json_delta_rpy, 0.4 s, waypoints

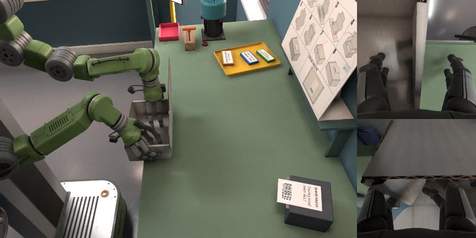R 515 -54 859, 59 -3 -81, 2 100 -3, 39, tips 18 -29 146, 18 26 146, -18 21 145, -18 -29 146. L 510 155 841, 1 8 -100, 0 100 8, 126, tips 19 74 147, 18 -74 146, -18 -73 147, -18 74 147. Base. Camera 653 -667 1633, -5 69 -72, 100 -1 -8

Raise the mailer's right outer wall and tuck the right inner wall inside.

{"right": {"position": {"x": -1.7, "y": -10.2, "z": -3.9}, "rotation": {"roll": 1.1, "pitch": 0.4, "yaw": 0.8}, "grip": 0.04, "thumb": {"thumb_x": 0.9, "thumb_y": 22.1, "thumb_z": -6.5}, "index": {"index_x": 0.0, "index_y": -25.4, "index_z": -7.7}, "middle": {"middle_x": 0.0, "middle_y": -21.7, "middle_z": -8.1}, "ring": {"ring_x": 0.0, "ring_y": 32.9, "ring_z": -11.4}}, "left": {"position": {"x": -2.8, "y": 1.7, "z": -10.6}, "rotation": {"roll": 2.7, "pitch": 0.6, "yaw": -0.1}, "grip": 0.92, "thumb": {"thumb_x": 0.0, "thumb_y": 0.6, "thumb_z": 0.2}, "index": {"index_x": 0.0, "index_y": 8.1, "index_z": 4.0}, "middle": {"middle_x": 0.0, "middle_y": 4.1, "middle_z": 1.8}, "ring": {"ring_x": 0.0, "ring_y": -0.7, "ring_z": -0.4}}}
